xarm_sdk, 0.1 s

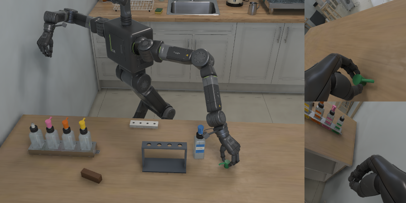R 377 -280 1165, 0 0 -100, 87 49 -1, 0, tips 16 42 123, 24 50 125, 7 50 125, -10 41 60, -21 40 55. L 39 848 906, 0 -3 -100, 10 -99 3, 20, tips 16 -30 124, 24 -66 125, 6 -64 125, -10 -40 61, -21 -39 55. Base. Camera 977 1456 2014, -51 -64 -57, -77 64 -2
right.set_servo_cartesian([376.8, -279.7, 1165.3, -179.7, 0.0, 119.3])
right.set_gripper_position(0)
right.move_thumb(15.7, 41.6, 123.4)
right.move_index(24.0, 50.4, 125.2)
right.move_middle(6.5, 49.9, 125.0)
right.move_ring(-10.0, 41.4, 60.4)
right.move_little(-21.2, 40.1, 54.7)
left.set_servo_cartesian([39.0, 848.3, 905.9, 178.1, 0.1, 5.7])
left.set_gripper_position(181)
left.move_thumb(15.6, -29.6, 124.3)
left.move_index(23.5, -65.7, 125.2)
left.move_middle(6.0, -64.4, 125.4)
left.move_ring(-9.9, -40.1, 60.6)
left.move_little(-20.7, -39.5, 55.1)
base.move(0.0, 0.0, 0.0)

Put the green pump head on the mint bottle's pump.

right.set_servo_cartesian([376.8, -279.9, 1165.3, -179.7, -0.1, 119.3])
right.move_thumb(15.9, 44.0, 122.5)
right.move_index(24.0, 49.3, 124.8)
right.move_middle(6.5, 48.8, 123.9)
right.move_ring(-10.1, 41.4, 60.3)
right.move_little(-21.5, 40.1, 53.9)
left.set_servo_cartesian([39.0, 847.9, 906.6, 178.1, 0.1, 5.8])
left.set_gripper_position(51)
left.move_thumb(16.9, -43.4, 120.6)
left.move_index(22.7, -59.5, 123.5)
left.move_middle(5.8, -55.8, 122.5)
left.move_ring(-10.0, -40.6, 57.9)
left.move_little(-20.8, -39.5, 53.3)
